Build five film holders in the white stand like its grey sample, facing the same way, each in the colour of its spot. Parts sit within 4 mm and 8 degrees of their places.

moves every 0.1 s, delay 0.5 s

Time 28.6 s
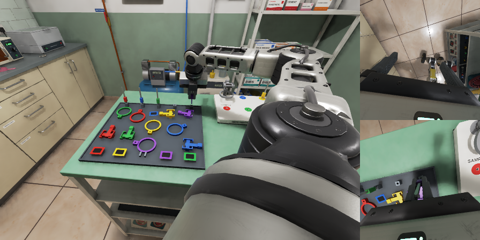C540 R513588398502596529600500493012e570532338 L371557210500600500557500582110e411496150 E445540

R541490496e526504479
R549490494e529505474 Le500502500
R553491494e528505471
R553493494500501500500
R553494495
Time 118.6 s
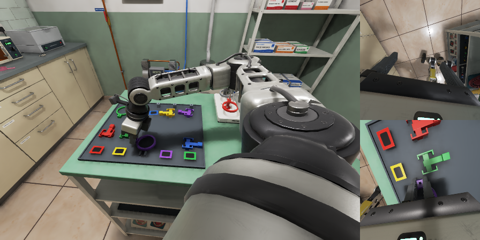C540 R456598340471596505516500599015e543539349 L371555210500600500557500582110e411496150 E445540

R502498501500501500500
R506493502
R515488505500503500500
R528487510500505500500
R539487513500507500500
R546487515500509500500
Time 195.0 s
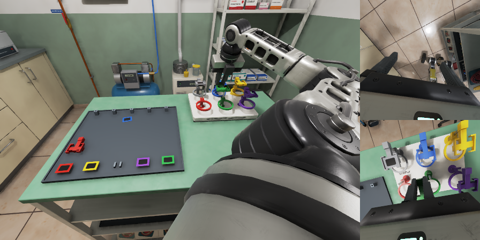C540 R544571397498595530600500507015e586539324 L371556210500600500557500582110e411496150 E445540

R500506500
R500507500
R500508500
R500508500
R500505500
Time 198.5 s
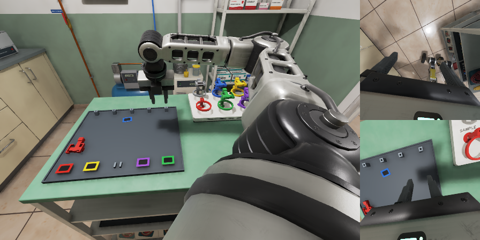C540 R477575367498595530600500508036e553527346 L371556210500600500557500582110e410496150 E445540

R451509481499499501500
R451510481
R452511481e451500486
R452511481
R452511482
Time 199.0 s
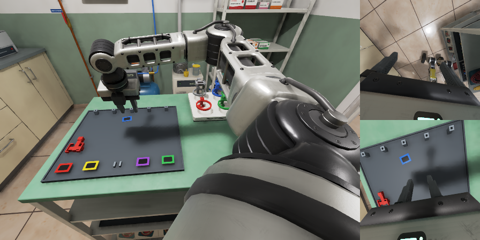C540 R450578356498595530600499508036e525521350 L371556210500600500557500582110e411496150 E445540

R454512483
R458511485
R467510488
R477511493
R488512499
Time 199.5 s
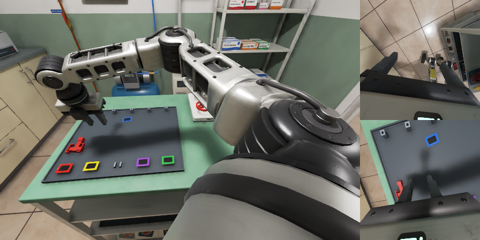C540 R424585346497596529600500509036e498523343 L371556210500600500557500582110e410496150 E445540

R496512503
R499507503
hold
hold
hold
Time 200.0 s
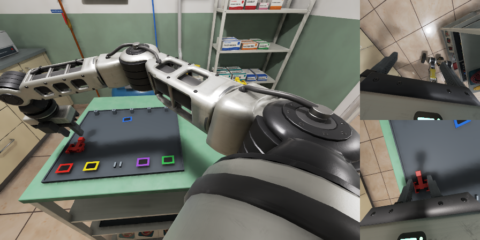C540 R406591339497596529600500509036e479528331 L371556210500600500557500582110e411496150 E445540

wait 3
R499510505500500499500
R499519509
R499522509
R499518507
R499510503
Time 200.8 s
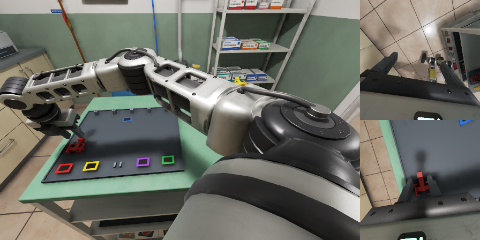C540 R405594340497596529600500509036e478530330 L371556210500600500557500582110e410496150 E445540

R500503501
hold
hold
hold
R500500500500499500464
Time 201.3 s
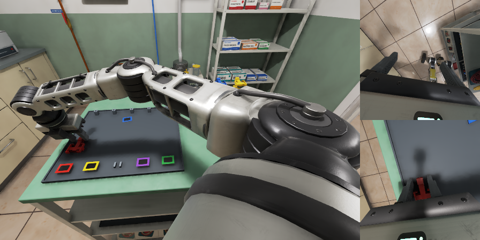C540 R405602343498596529600499509036e477535328 L371556210500600500557500582110e410496150 E445540

hold
R500500500500500500500
hold
R500499500
R500495500e499494500
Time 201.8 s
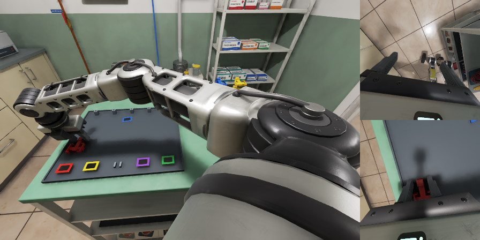C540 R405603344498596529600499510036e477536328 L371556210500600500557500582110e410496150 E445540

R499490500
R500486499
R500486499
R500491500
hold
hold
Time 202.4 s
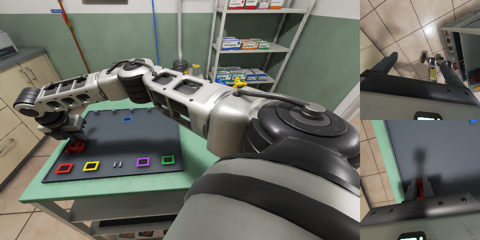C540 R405602344498596529600499510015e477535329 L371556210500600500557500582110e410496150 E445540

R503495502
R509489505
R520486510
R530486514
R539485518e539486526
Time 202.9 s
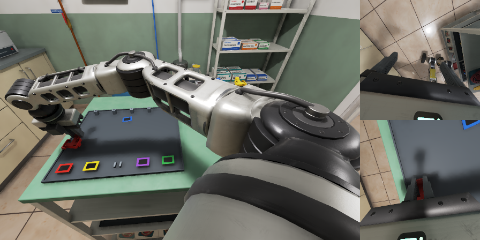C540 R405596343498596529600499510015e477532329 L371556210500600500557500582110e411496150 E445540

R543484521
R545484522
R545484521
R545485521500501500500
R545486522e545493511
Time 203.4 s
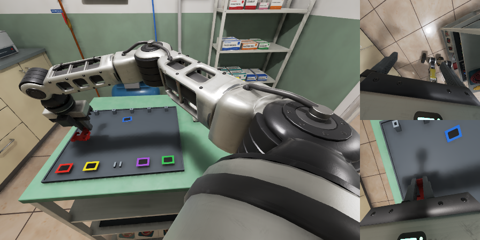C540 R415590348497595530599500510015e485528336 L371556210500600500557500582110e411496150 E445540

R545486522e544495508
R545487522e544498505
R545488522e543501502
R546490522e544502499
R546490522e542504497
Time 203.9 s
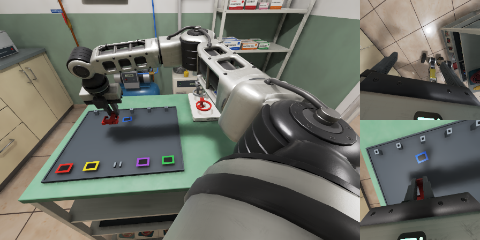C540 R439582360497595530600500509015e510523347 L371556210500600500557500582110e410496150 E445540

R546491522e542504494
R546493522501501500500
R546494522
R546494522
R546495522
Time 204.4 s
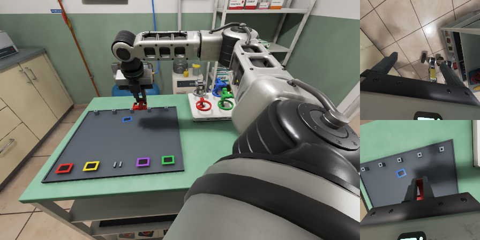C540 R464575372497595530600500509015e535523350 L371556209500600500557500582110e410496150 E445540

R546496522
R545497521
R539497519
R532498516
R522500511
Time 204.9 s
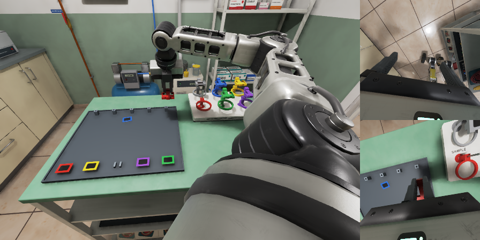C540 R489571384497595530600501509015e557527345 L371556210500600500557500582110e410496150 E445540

R514502506
R506502503
hold
hold
R500500500
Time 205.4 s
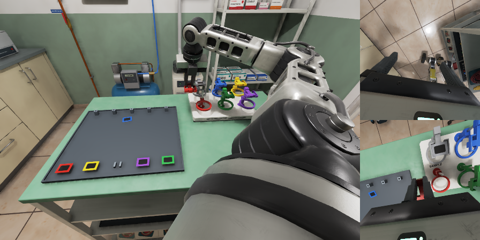C540 R510570394497595530600501509015e570532339 L371556210500600500557500582110e410496150 E445540

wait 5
R505500500
R511501500500501500500
R517502500
R521503499
R520504499499500499500
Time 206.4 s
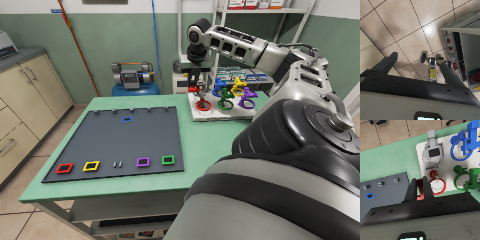C540 R512571396497595531600500509015e571532337 L371556210500600500557500582110e411496150 E445540

R517505500
R512505500
R507505500
R503505500
R501505500
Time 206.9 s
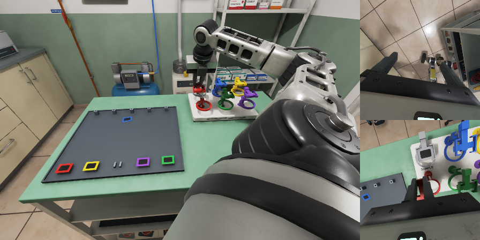C540 R519571396497595531600500508015e576534334 L371556210500600500557500582110e411496150 E445540

R500506500
R500507500e500504499
R500508500
R500507500
R500505500
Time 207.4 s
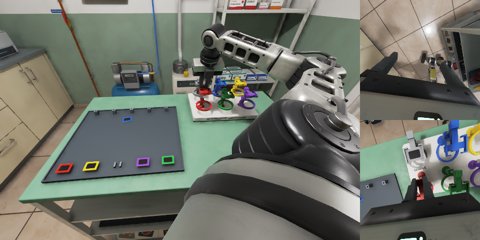C540 R525574396498595530600500508015e579535332 L371556210500600500557500582110e410496150 E445540

R500502500
hold
hold
R500501500500500500531
hold
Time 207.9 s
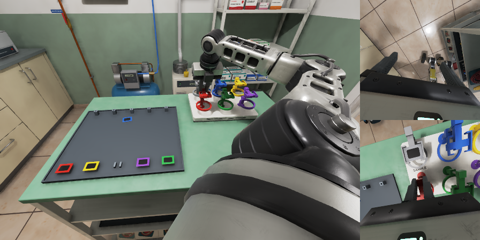C540 R525578396498595530600500508015e579537331 L371556210500600500557500582110e410496150 E445540

hold
R500500500
R500495499
R500488496
R498484491499499500500
R495486485499496500500
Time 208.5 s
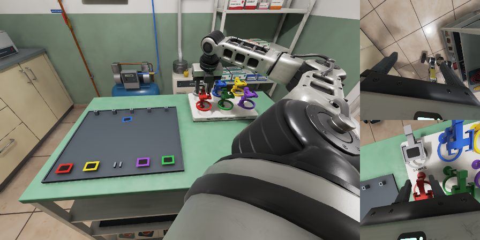C540 R525578396498595530600500508046e579537331 L371556210500600500557500582110e410496150 E445540

R490492478499491500500
R485497471498487500500
R483501468496484499500
R484502469496483499500
R485503471497482499500e501505498
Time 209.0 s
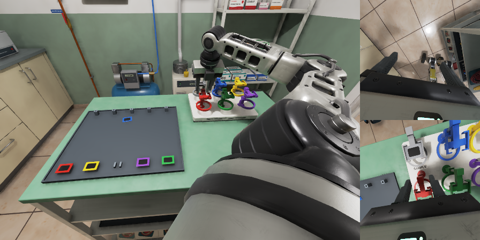C540 R525574394498596529600500508046e579537331 L371556210500600500557500582110e410496150 E445540

R486503473497482499500
R487503475496482499500
R488504476496482498500
R488504476497483498500
R488504477497483498500
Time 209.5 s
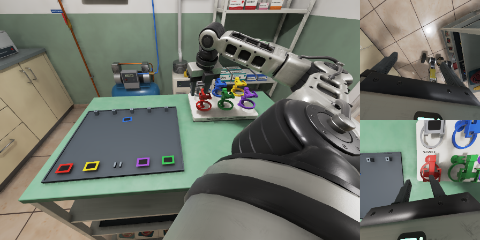C540 R517573379492597524595500532046e581537329 L371556210500600500557500582110e411496150 E445540

R489504477497482498500
R489505477497482498500
R489505477498483498500
R489505477498482497500
R489506477498482497500
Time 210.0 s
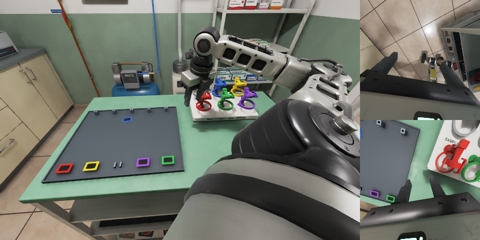C540 R510575365489598515579500562046e581538329 L371556210500600500557500582110e410496150 E445540

R489507477498483497500
R489508476498483497500
R489508476498482497500
R488509475499482497500
R487510474499482497500
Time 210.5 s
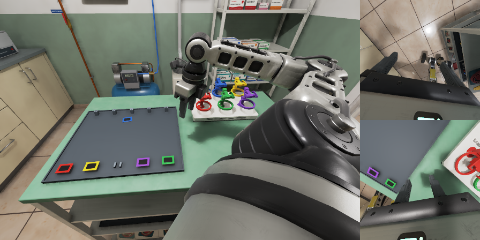C540 R504577352489599507553500585046e579536331 L371556210500600500557500582110e410496150 E445540

R486511472499482497500
R486512469499482497500
R486514469500485497500
R487515473500488498500
R490515481500492499500
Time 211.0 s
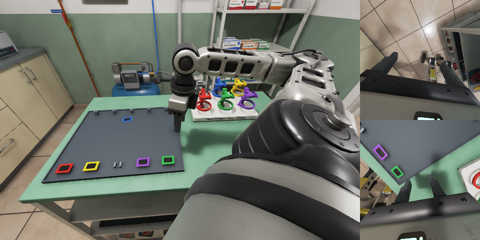C540 R498582339494600502523500597046e573533336 L371556210500600500557500582110e410496150 E445540

R496515492
R499511498
R500505500
Re501497499
hold
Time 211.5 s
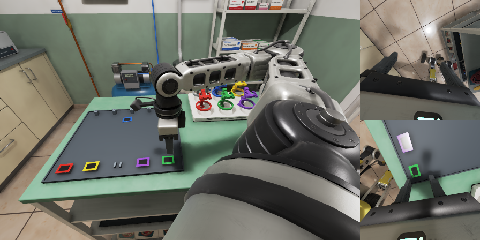C540 R491589323500600500493500600046e560530344 L371556210500600500557500582110e410496150 E445540

hold
hold
hold
hold
R499510499
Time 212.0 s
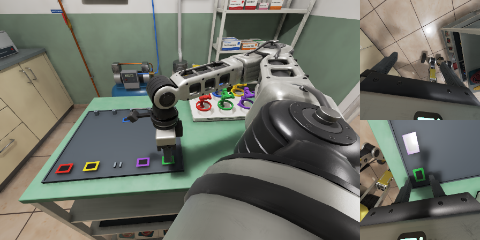C540 R490594321500600500490500599046e557530345 L371557210500600500557500582110e410496150 E445540

R499519498
R500521499
R500517499
R500509499
hold
R500500501
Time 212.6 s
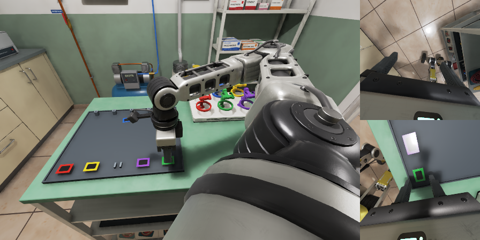C540 R489595321500600500490500600046e557531345 L371557210500600500557500582110e410497150 E445540

hold
hold
hold
R500500500500500499460
R500500500500500499460
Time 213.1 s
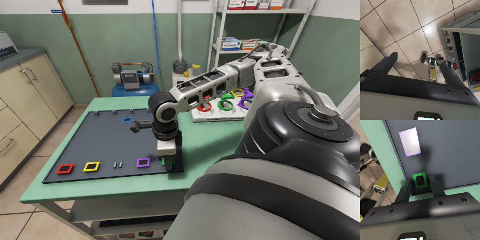C540 R489603320500600500490500599046e555532346 L371557210500600500557500582110e410496150 E445540

R499500500500500500460
R500500500500500500490
R500498500500500500490
R500493500500500500490
R500489500
R500487500
